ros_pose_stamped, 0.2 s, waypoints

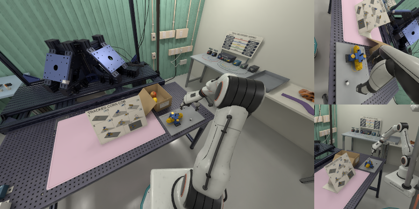R 636 -139 177, 15 -15 -98, 24 96 -11, 71, tips 21 3 177, 21 129 178, 9 62 106, -14 57 94, -30 56 84. Base. Camera 23 153 848, 71 -2 -70, -3 -100 0
pose: {position: {x: 0.6363, y: -0.1395, z: 0.1772}, orientation: {x: 0.118, y: 0.987, z: -0.065, w: 0.086}}
gripper: {position: 0.0706}
thumb: {thumb_x: 0.0215, thumb_y: 0.0034, thumb_z: 0.1768}
index: {index_x: 0.0214, index_y: 0.1287, index_z: 0.1780}
middle: {middle_x: 0.0091, middle_y: 0.0619, middle_z: 0.1057}
ring: {ring_x: -0.0138, ring_y: 0.0574, ring_z: 0.0941}
little: {little_x: -0.0301, little_y: 0.0556, little_z: 0.0844}
base: {forward: 0.0000, left: 0.0000, turn_left: 0.000}

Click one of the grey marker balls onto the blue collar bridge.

pose: {position: {x: 0.6368, y: -0.1193, z: 0.1859}, orientation: {x: 0.048, y: 0.995, z: -0.051, w: 0.074}}
gripper: {position: 0.0705}
thumb: {thumb_x: 0.0214, thumb_y: 0.0039, thumb_z: 0.1768}
index: {index_x: 0.0214, index_y: 0.1289, index_z: 0.1779}
middle: {middle_x: 0.0090, middle_y: 0.0619, middle_z: 0.1058}
ring: {ring_x: -0.0139, ring_y: 0.0575, ring_z: 0.0934}
little: {little_x: -0.0305, little_y: 0.0554, little_z: 0.0847}
